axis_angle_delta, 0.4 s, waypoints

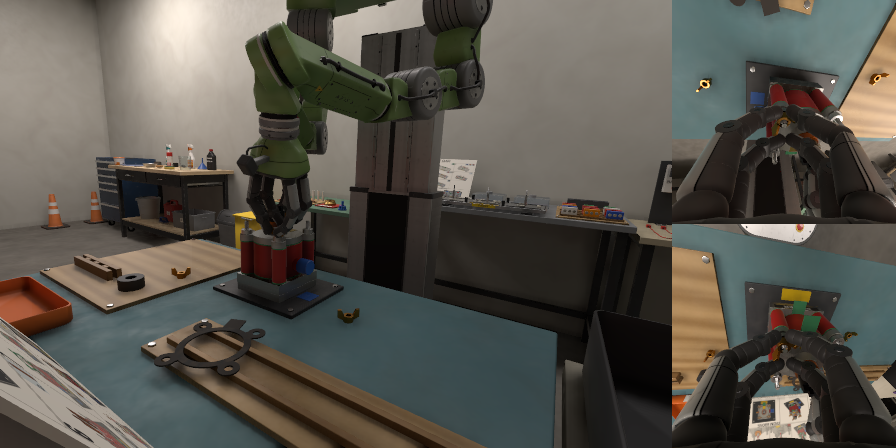R 388 -41 144, 19 17 -97, -16 98 15, 3, tips 18 -10 147, 18 9 147, -18 10 146, -18 -7 146. L 469 42 145, -19 -17 -97, 15 -98 15, 3, tips 20 9 146, 18 -9 147, -18 -5 145, -18 10 147. Base. Camera 889 427 263, -82 -53 -20, -55 84 3

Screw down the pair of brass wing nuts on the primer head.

right position: 0.0 0.0 0.0; rotation: 0.35 0.32 -0.88 3.0; gripper: 0.4; thumb: 0.0 0.0 -0.1; index: 0.0 0.1 -0.1; middle: 0.0 0.0 0.0; ring: 0.0 -1.1 0.4
left position: 0.2 0.0 -0.2; rotation: -0.32 -0.34 -0.88 2.7; gripper: 0.6; thumb: -0.4 0.3 0.0; index: 0.0 0.0 0.0; middle: 0.0 -1.7 0.6; ring: 0.0 0.0 0.0
base: 0.0 0.0 0.0
